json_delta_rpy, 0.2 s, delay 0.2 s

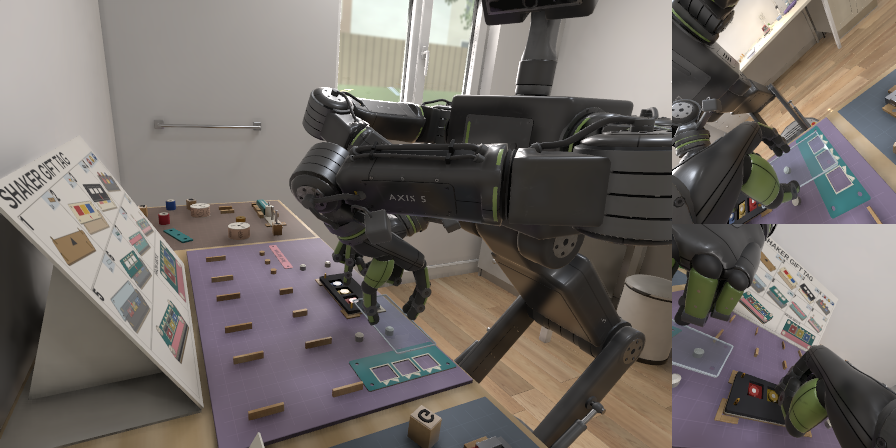R 394 2 40, 38 -3 -93, 90 -24 37, 0, tips 21 44 80, 18 47 124, 6 44 74, -10 40 66, -23 38 59. L 403 163 64, -2 -4 -100, 100 -1 -2, 43, tips 15 -19 124, 23 -75 125, 7 -78 125, -10 -43 56, -22 -41 51. Base. Camera 683 567 345, -40 -86 -31, -91 40 5

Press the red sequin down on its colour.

{"right": {"position": {"x": -0.2, "y": 3.7, "z": -2.6}}, "left": {"position": {"x": 0.1, "y": -0.5, "z": 0.1}, "grip": 0.30}}
